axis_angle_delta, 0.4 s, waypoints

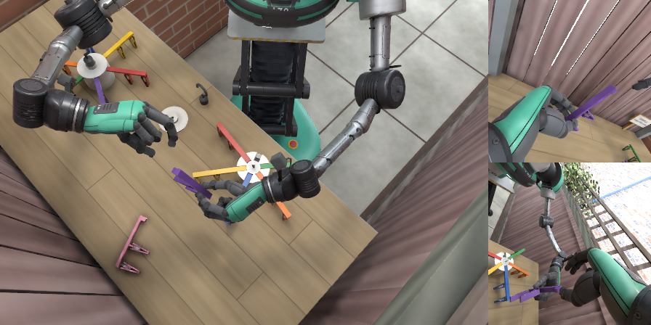R 516 -227 379, 34 54 -77, -39 83 40, 34, tips 15 23 124, 24 72 125, 6 72 125, -10 40 66, -21 39 60. L 565 -150 241, -36 -87 -34, -93 38 1, 9, tips 15 -34 124, 21 -59 126, 3 -58 125, -9 -40 66, -21 -39 60. Base. Camera 784 -48 1023, -35 -2 -94, -6 100 0

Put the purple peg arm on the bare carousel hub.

right position: -0.1 0.0 0.0; rotation: 0.28 -0.91 -0.30 0.1; gripper: 3.4; thumb: 0.0 0.0 0.0; index: 0.0 0.0 0.0; middle: 0.0 0.0 0.0; ring: 0.0 0.0 0.1; little: 0.1 0.0 0.0
left position: 0.0 0.0 0.0; rotation: 0.25 -0.64 0.73 0.1; gripper: 0.0; thumb: 0.1 -1.3 -0.4; index: 0.0 0.6 -0.1; middle: 0.1 0.5 -0.2; ring: -0.1 0.0 0.0; little: 0.0 0.0 0.0
base: -9.4 -3.6 2.6
